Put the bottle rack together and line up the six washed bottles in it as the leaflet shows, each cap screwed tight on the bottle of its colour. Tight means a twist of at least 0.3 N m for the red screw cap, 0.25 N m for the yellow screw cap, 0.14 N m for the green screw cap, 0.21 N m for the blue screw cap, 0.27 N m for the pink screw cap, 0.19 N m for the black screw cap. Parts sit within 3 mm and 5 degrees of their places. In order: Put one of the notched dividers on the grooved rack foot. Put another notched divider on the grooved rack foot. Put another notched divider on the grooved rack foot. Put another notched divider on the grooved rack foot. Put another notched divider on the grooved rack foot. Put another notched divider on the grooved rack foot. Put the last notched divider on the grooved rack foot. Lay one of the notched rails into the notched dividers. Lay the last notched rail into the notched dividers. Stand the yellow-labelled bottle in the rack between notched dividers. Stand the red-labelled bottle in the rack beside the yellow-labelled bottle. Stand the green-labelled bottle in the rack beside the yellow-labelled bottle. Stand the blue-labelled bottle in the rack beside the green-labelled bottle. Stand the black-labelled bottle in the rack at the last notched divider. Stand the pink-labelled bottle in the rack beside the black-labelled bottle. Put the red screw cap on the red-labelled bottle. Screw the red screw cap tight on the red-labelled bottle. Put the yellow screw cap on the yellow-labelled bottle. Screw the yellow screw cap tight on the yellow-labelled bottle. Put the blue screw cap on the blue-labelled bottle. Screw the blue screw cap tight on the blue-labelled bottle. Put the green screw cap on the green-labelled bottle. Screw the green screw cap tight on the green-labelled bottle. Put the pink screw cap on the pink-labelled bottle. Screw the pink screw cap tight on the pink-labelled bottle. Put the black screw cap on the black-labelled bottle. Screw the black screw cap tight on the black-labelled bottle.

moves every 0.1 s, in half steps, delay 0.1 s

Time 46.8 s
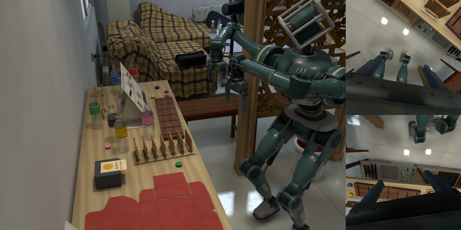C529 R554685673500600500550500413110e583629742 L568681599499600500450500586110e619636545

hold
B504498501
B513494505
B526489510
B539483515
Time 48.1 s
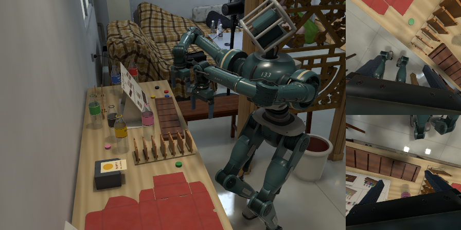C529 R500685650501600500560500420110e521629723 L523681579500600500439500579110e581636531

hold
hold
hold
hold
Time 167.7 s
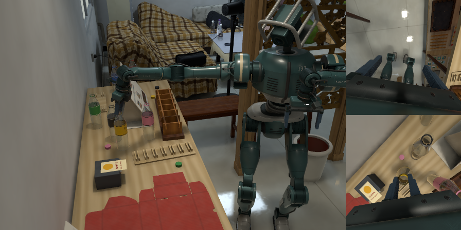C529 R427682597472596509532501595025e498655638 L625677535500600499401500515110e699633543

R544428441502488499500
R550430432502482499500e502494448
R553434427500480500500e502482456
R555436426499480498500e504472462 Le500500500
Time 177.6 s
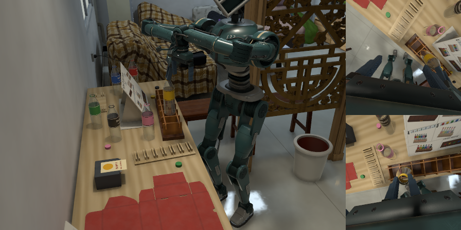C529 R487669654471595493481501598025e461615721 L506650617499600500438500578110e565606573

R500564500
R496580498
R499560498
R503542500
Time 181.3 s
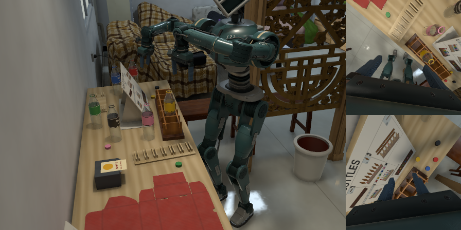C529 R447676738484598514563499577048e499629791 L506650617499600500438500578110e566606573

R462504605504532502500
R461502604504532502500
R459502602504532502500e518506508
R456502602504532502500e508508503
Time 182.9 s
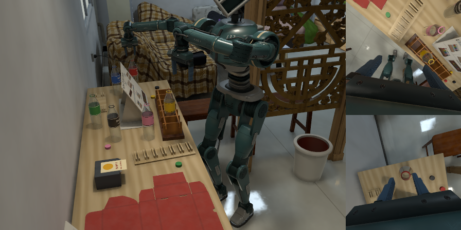C529 R417683808495596529598500518048e495627789 L506650617499600500438500578110e566606573

hold
R499500498
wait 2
R500500497
hold
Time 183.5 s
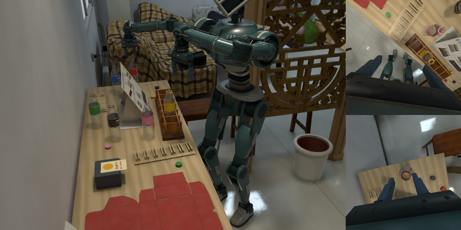C529 R417683808495596529598500519048e495627789 L506650617499600500438500578110e565606573

hold
hold
R504516502e506508500
R510532505
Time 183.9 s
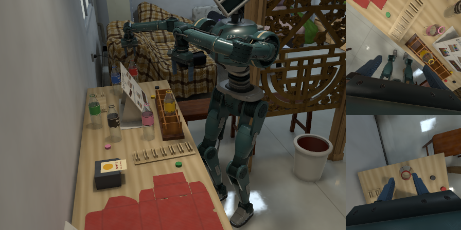C529 R418685808495595529598500519048e495628789 L506650617500600500438500578110e565607573

R508538503
R504534502
R502522499
hold
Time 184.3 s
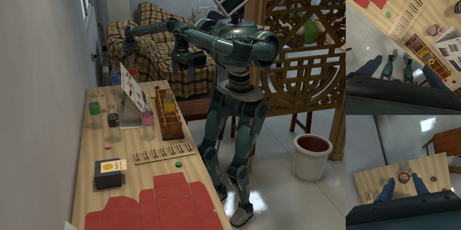C529 R419691808495596529598500519048e496628789 L506650617499600500438500578110e565607573

R500500500
R500498500500500500495
hold
R500500500500500500495
R500500500500500500495
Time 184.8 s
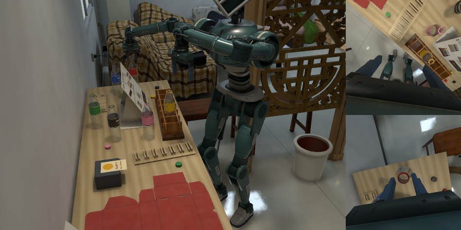C529 R419691808495596529598500519042e496628789 L506650617499600500438500578110e565607573

hold
R500500500500500500495
hold
R500500500500500500495
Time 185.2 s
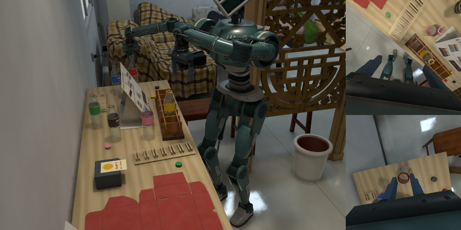C529 R419691808495596529598500519033e496628789 L506650617499600500438500578110e565607573

hold
R500500500500500500495
hold
R500500500500500500495
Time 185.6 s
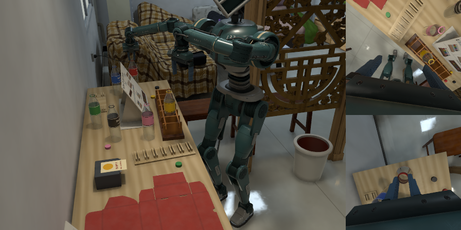C529 R419691808495596529598500519024e496628789 L506650617499600500438500578110e565607573

hold
R500500500500500500495
R500500500500500500504
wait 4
R500500503
hold
hold
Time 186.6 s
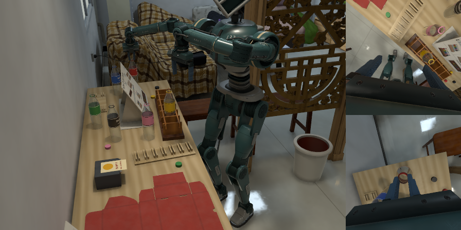C529 R419691808495596529598500519023e496628789 L506650617499600500438500578110e565607573

hold
R502482499
R505464493500498500500
R516450473499496498500
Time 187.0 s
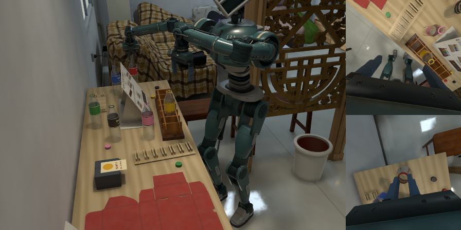C529 R419686807495596529598500519023e497628790 L506650617500600500438500578110e565607573

R530444450497492497500
R543446425495482497500e538510520
R551452413490472495500e536514519
R553460403488466492500
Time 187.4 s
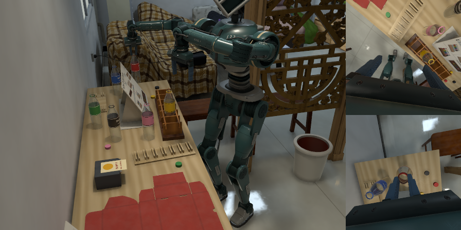C529 R427676793493597525595499531023e504630794 L506650617499600500438500578110e565606573

R555464402489460491500
R555464399488458492500
R555466399488458492500e512506505
R551466397488458495500e504502502
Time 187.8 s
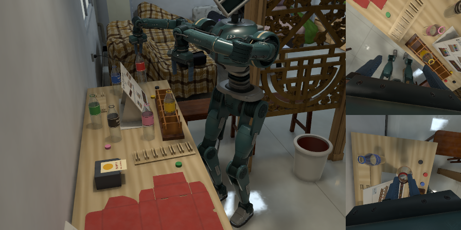C529 R440668770492599514580498560023e509630796 L506650617500600500438500578110e565606573

R548466397489458496500e496494498
R547464395489458496500
R545464394489456496500
R540462391489456499500
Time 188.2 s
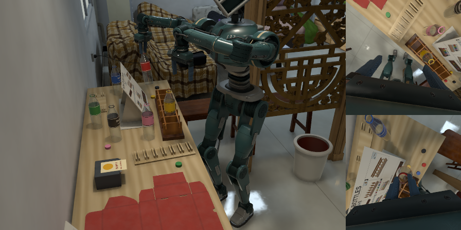C529 R449660748490599504558503582023e507629795 L506650617499600500438500578110e565606573

R539462389489458499500
R536462389487458501500
R534462390489456502500
R534460390490456504500
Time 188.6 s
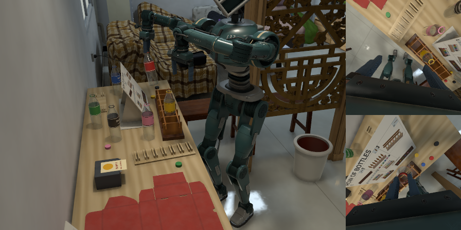C529 R455653728489599494534509594023e498627790 L506650617500600500438500578110e565606573

R533458392490458504500
R533456392490458504500
R534454393491458505500
R535452397491458508500e442468437
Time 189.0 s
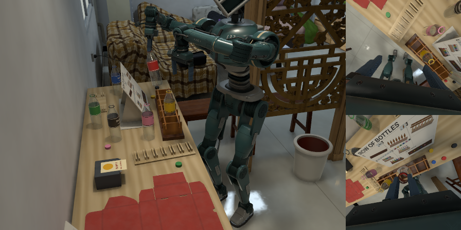C529 R462644705489598485504515599023e484623779 L506650617500600500438500578110e565606573

R536450399491458508500e446462433
R538446400491458508500e451458429
R538446400494460508500e453458422
R539444402492460509500e460454415
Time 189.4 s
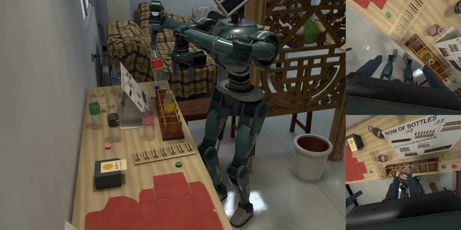C529 R471631682489596476469520593023e472614764 L506650617500600500438500578110e565606573

R540444403494460511500e467452414
R540444406496460511500
R540446403499460511500
R543460401501460510500
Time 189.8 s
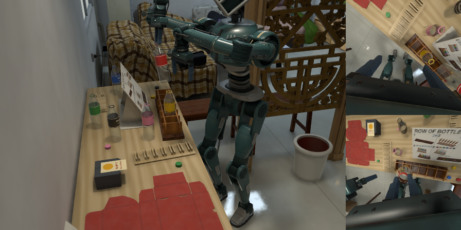C529 R479620661489595471442517579023e466603744 L506650617499600500438500578110e565606573

R543482401502460511500
R540520406505462512500
R535554416505462512500
R527584437505462512500
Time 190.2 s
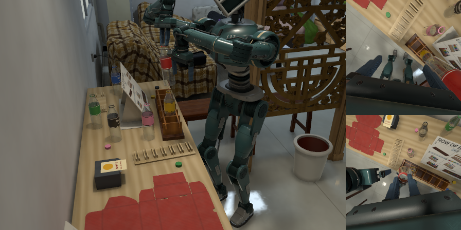C529 R486624644489595472423510563023e465600723 L506650617499600500438500578110e565606573

R520602456504462510500e491536468
R513612473504462510500
R507614483504466510500
R504612489502476506500e488562492
